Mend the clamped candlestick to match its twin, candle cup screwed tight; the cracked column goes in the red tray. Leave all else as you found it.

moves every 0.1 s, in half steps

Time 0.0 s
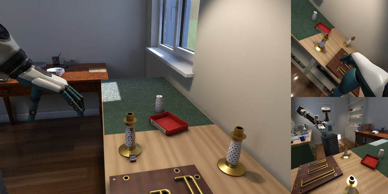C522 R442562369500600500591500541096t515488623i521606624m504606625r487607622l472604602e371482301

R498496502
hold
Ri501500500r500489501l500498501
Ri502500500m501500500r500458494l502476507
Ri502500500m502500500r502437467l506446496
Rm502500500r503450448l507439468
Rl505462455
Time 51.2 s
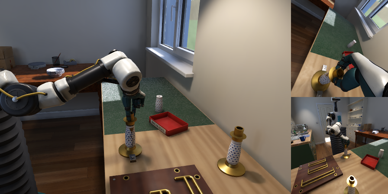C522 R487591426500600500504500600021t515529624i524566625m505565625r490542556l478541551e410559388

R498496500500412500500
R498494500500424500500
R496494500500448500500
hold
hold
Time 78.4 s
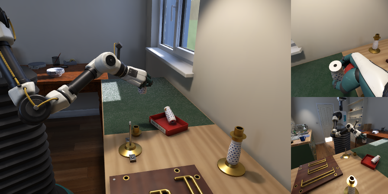C522 R497573473523567571595500469034t515521624i524569625m506571625r490543555l478542551e404576399

B456484442
B460485447
B467487456
B477491470
B489496484
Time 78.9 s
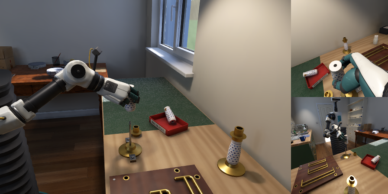C522 R486573426535566566589500453034t515521624i524569625m506571625r490543555l478542551e382577373

hold
hold
hold
hold
hold
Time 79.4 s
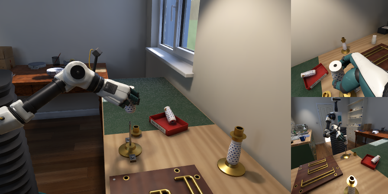C522 R487574426535567566588500453034t515521624i524569625m506571625r490543555l478542551e382577372

hold
hold
hold
hold
hold
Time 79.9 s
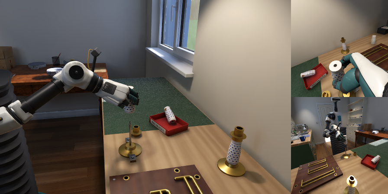C522 R486574426535567566588500453034t515521624i524569625m506571625r490543555l478542551e382577372

R498502502
R498510502498500500500
R498522502496500502500
R500530502494500502500
R500534504494500502500
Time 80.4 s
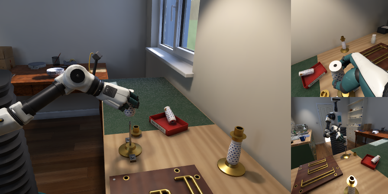C522 R486578426535568564588500453034t515521624i524569625m506571625r490543555l478542551e380578374

R498534504496500502500
R498528502
R498524500498500500500
R498522500
R498528502
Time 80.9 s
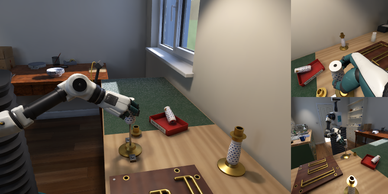C522 R487586426534570563588499453034t515521624i524569625m506571625r490543555l478542551e378580377

R496540502
R496554502t501523494i499490498m500488496
R498564500
R498568502
R498566500
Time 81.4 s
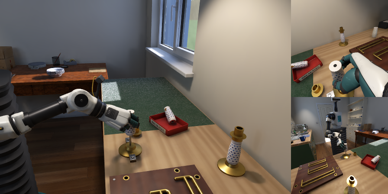C522 R487600426534570563588499453034t515521624i524569625m506571625r490543555l478542551e373583380

R498562500
R498548500
R498532502
R498518502
R498508502
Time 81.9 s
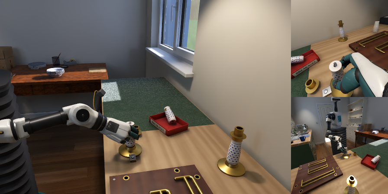C522 R487612426534570563588499453034t515521624i524569625m506571625r490543555l478542551e371584383

R498500500
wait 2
Rt501512498i499495499m500494498
R498498502t499500500i500499500m500499500
Rt500498500i500502500m500502500
R498498502t500496500i500504500m500504500
Rt500494500i500508500m500507500r500499502l500499501
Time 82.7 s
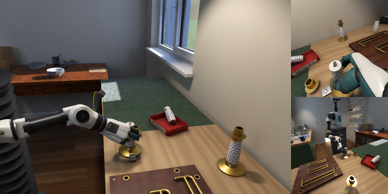C522 R486613426534570563588499453039t515519624i524572625m506574625r490543555l478542551e371584383

Rt500495500m500505500r500496504l501497503
Rt500498500i499504500r500499505l500498504
Rr500499503l501499506
R498496500r500500506
R498494500t500501500l501500504
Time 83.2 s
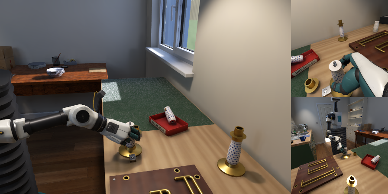C522 R486613426534570563588499453049t515515624i524578625m506579625r490541561l478540556e371584383

R494488494r500499504l500500502
R490480486r500500502
R486464478l500499501
R484448476496496502500
R488428484492490504500
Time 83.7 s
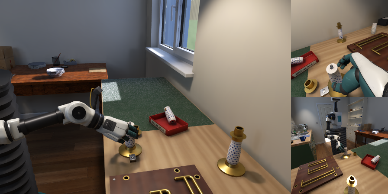C522 R484607422534571562588499453048t515515624i523578625m506579625r490540566l478539560e370582376

R494416504486484506500
R504416528478476508500
R512426554468466512500
R519446572460456512500
R521470584454450510500
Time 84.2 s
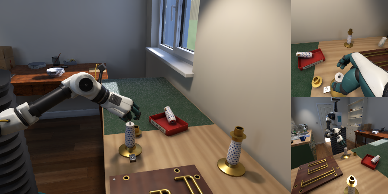C522 R485590429514585552597499475048t515515624i523578625m506579625r490540566l478539560e384579381

R521488588452448506500
R519496588450448502500
R517508584454450498500
R513530576458454494500
R508558562464462492500
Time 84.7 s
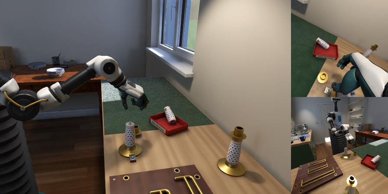C522 R490592448497598517598500518048t515515624i523578625m506579625r490540566l478539560e396573412

R506582548472472492500
R504592534480480494500
R502586524488486494500
R500564514494492496500
R496540506498496498500
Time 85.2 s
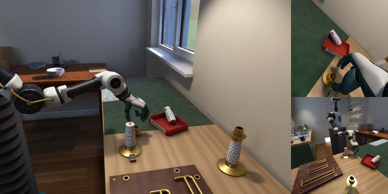C522 R491612456499600500594500534048t515515624i523578625m506579625r490540566l478539560e394573422

R496518502
hold
hold
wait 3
R500494498
hold
